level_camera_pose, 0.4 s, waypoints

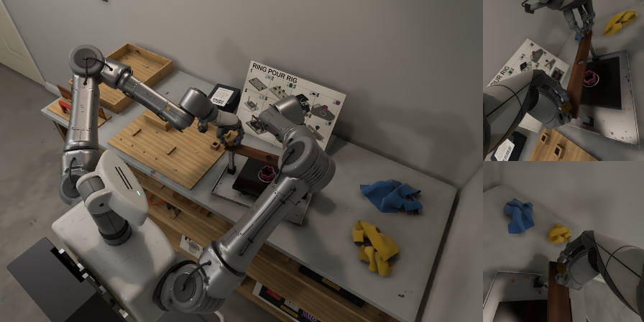R 230 961 770, 0 100 0, 67 0 -74, 20, tips 16 33 134, 26 69 136, 6 68 135, -11 44 64. L -45 960 889, 0 100 0, -97 0 -26, 20, tips 16 -33 133, 26 -71 135, 7 -67 135, -10 -43 67. Base. Camera 2002, 0 77 64, 100 0 0
R558740443500600500567500426020t500500500i500500500m500500500r500500500 L489740472500600500403500474020t500500500i500500500m500500500r500500500 B500500500

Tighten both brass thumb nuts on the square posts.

R558740442500600501600500496030t499495500i499506499m500506500r500500503 L489740472500600500452500412027t499503500i500496500m500496500
